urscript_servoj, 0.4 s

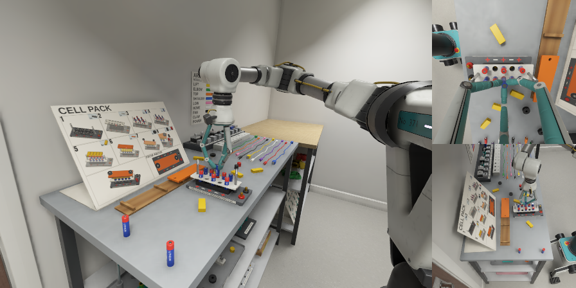R joints 119 49 -105 110 -79 89 -85, 483 -172 84, 3 -6 -100, 80 -59 6, 9, tips 0 -10 199, 10 6 199, -9 6 199. Torso joints 257. Base. Camera 278 393 325, 35 -90 -27, -93 -37 5
servoj([2.0715, 0.8561, -1.8242, 1.9138, -1.3848, 1.5595, -1.4807])
rq_move(242)
set_thumb([0.000, -0.010, 0.199])
set_index([0.010, 0.006, 0.199])
set_middle([-0.009, 0.006, 0.199])
set_torso([0.257])
set_base([0.000, 0.000, 0.0000])

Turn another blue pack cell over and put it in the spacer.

servoj([2.0512, 0.8597, -1.8315, 1.9228, -1.4052, 1.5411, -1.4748])
rq_move(255)
set_thumb([0.000, 0.002, 0.194])
set_index([-0.007, -0.002, 0.192])
set_middle([0.009, -0.004, 0.191])
set_base([0.000, 0.000, -0.0003])
